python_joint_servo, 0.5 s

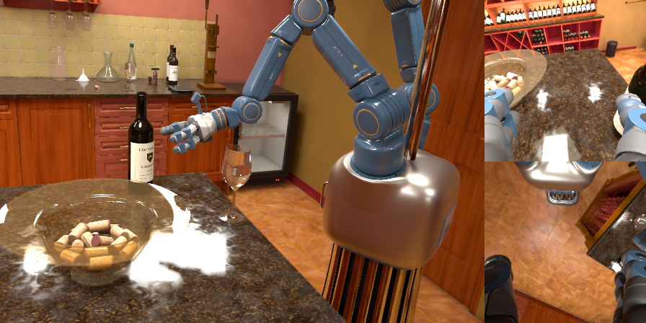R joints -38 21 22 68 -19 109 -34, 307 44 544, 0 0 -100, 0 100 0, 115, tips 0 -72 116, 15 70 117, -15 70 117. L joints -19 43 -60 124 29 -45 94, 460 523 216, 51 80 -32, 83 -55 -5, 110, tips 0 68 116, 15 -65 117, -15 -65 117. Torso joints 431. Camera -326 1395 576, 51 -79 -33, -82 -57 9
right.servo_j([-0.657, 0.365, 0.383, 1.195, -0.327, 1.901, -0.594])
right.gripper.move(0.115)
right.move_thumb(0.000, -0.072, 0.116)
right.move_index(0.015, 0.070, 0.117)
right.move_middle(-0.015, 0.070, 0.117)
left.servo_j([-0.331, 0.744, -1.041, 2.165, 0.512, -0.787, 1.638])
left.gripper.move(0.110)
left.move_thumb(0.000, 0.068, 0.116)
left.move_index(0.015, -0.065, 0.117)
left.move_middle(-0.015, -0.065, 0.117)
torso.move(0.431)

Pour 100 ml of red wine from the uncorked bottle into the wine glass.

right.servo_j([-0.656, 0.365, 0.383, 1.192, -0.326, 1.903, -0.596])
left.servo_j([-0.243, 1.021, -0.741, 2.070, 0.695, -1.206, 1.688])
left.move_thumb(0.000, 0.067, 0.116)
left.move_index(0.015, -0.065, 0.118)
left.move_middle(-0.015, -0.065, 0.118)
